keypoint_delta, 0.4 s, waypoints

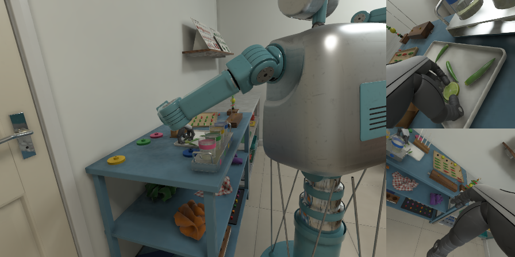R 668 47 1069, 0 100 0, -76 0 65, 96, tips 15 -12 123, 21 106 124, 4 106 125. L -63 379 1028, -2 100 -1, -73 -3 -68, 13, tips 17 -28 106, 17 -67 106, 6 -44 68. Base. Camera 378, -2 28 96, 100 7 0

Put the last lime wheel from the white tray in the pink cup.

R500500500t500500500 L500491500503499502496499496t500498499i500501500m500500500
